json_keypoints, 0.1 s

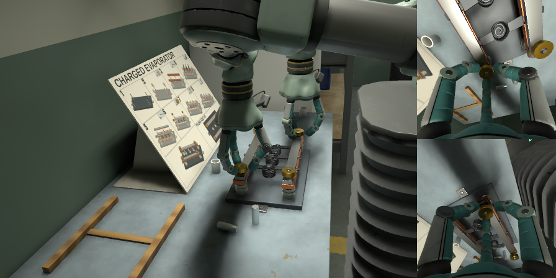R 341 -146 926, 0 -1 -100, -54 84 -1, 33, tips 0 -24 146, 21 12 146, -22 12 146. L 442 64 929, 0 0 -100, -100 -7 0, 30, tips 0 23 145, 19 -11 146, -20 -12 146. Base. Camera 272 738 1289, 31 -87 -39, -95 -30 -8
{"right": {"points": [340.6, -144.9, 1046.1, 355.1, -167.9, 926.3, 326.3, -123.4, 925.9], "thumb": [0.0, -24.2, 146.1], "index": [21.0, 12.4, 146.0], "middle": [-21.8, 12.1, 146.3]}, "left": {"points": [441.8, 64.2, 1049.4, 416.8, 62.2, 929.4, 466.6, 65.5, 929.3], "thumb": [0.0, 23.3, 145.3], "index": [19.3, -10.8, 145.5], "middle": [-20.3, -11.6, 145.6]}, "base": [0.0, 0.0, 0.000]}

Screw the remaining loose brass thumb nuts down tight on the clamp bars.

{"right": {"points": [340.8, -144.9, 1046.5, 365.6, -156.8, 926.7, 316.8, -134.0, 926.4], "thumb": [0.0, -24.6, 146.0], "index": [21.1, 12.2, 146.2], "middle": [-22.5, 12.3, 146.2]}, "left": {"points": [441.8, 64.9, 1049.1, 421.5, 49.4, 929.2, 461.9, 79.7, 929.1], "thumb": [0.0, 23.5, 145.3], "index": [19.3, -10.8, 145.4], "middle": [-19.9, -11.1, 145.2]}, "base": [0.2, 0.0, 0.000]}
